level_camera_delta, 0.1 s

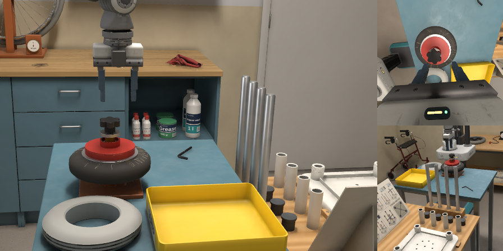R -154 298 1151, 0 100 0, 98 0 18, 60. Base. Camera 534, 1 30 95, 100 -4 0

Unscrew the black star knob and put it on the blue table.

R490522502
